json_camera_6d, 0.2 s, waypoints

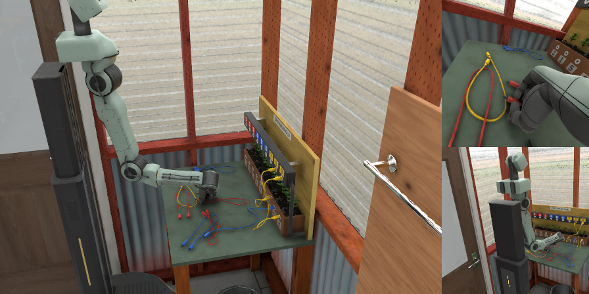R -94 265 1965, -30 80 52, 31 -44 84, 0, tips 22 41 129, 24 67 131, 8 52 90, -13 48 79. Base. Camera 1121, -2 -89 -45
{"arm": {"position": [-0.094, 0.265, 1.965], "rotation": [-0.900, -0.419, 0.117, 0.313, -0.436, 0.844], "gripper": 0.000, "thumb": [0.022, 0.041, 0.129], "index": [0.024, 0.067, 0.131], "middle": [0.008, 0.052, 0.090], "ring": [-0.013, 0.048, 0.079]}, "base": [0.000, 0.000, 0.000]}

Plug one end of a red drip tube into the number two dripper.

{"arm": {"position": [-0.094, 0.261, 1.963], "rotation": [-0.905, -0.413, 0.105, 0.299, -0.440, 0.847], "gripper": 0.000, "thumb": [0.025, 0.061, 0.118], "index": [0.028, 0.049, 0.119], "middle": [0.008, 0.051, 0.086], "ring": [-0.013, 0.048, 0.075]}, "base": [0.000, 0.000, -0.001]}
